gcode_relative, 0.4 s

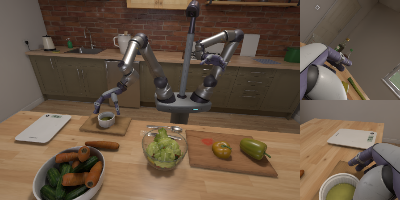R 466 -564 976, 60 -7 -80, -11 -99 1, 106, tips 16 -12 136, 28 115 137, 6 116 138, -18 116 134. L 290 58 1202, 84 -51 -16, -53 -84 -10, 106, tips 17 12 136, 28 -115 137, 6 -116 138, -18 -116 134. Camera 1164 -382 1436, -87 7 -48, 6 100 3

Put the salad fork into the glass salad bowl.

T1 G91 G1 X-27.7 Y3.0 Z58.4
